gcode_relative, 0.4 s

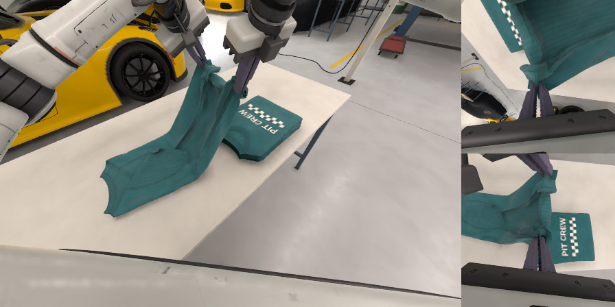R 547 22 289, 34 24 -91, 65 -76 4, 3. L 699 158 289, 62 -11 -77, -49 72 -49, 8. Base. Head 6 52. Camera 145 7 504, 62 6 -78, 10 -100 0

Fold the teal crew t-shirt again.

T1 G91 G1 X0.6 Y-1.0 Z3.2 A0.0 B-0.1 C-0.2 S2.9
T2 G91 G1 X1.3 Y-1.4 Z2.0 A-0.3 B-0.7 C-0.2 S5.9
